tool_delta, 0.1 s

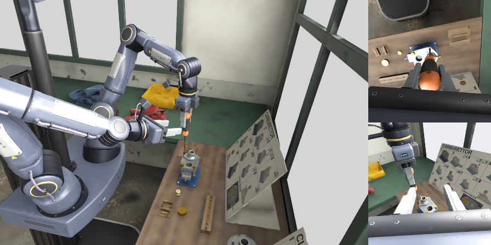R -19 444 732, 69 30 66, 69 0 -72, 54. L 32 507 880, 0 100 1, 46 -1 89, 33. Base. Camera 757, 3 50 87, 100 -5 0

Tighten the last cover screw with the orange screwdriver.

R500500500500500500500 L500502502500500558467 B500500500
